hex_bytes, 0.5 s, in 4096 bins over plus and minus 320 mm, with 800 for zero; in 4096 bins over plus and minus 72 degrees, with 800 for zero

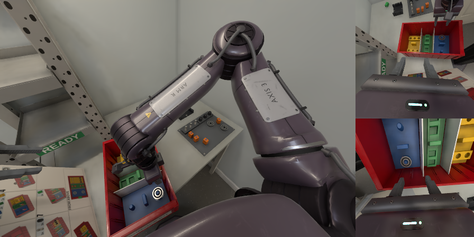R -85 489 180, 8 100 4, -43 0 90, 57. L -386 310 148, 46 76 45, 46 23 -86, 50. Base. Head -24 45. Camera 646, 0 71 71, 100 0 0

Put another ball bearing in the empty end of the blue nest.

54C9B979980F828AEC7B18017FD8028008008008C2800800800800800
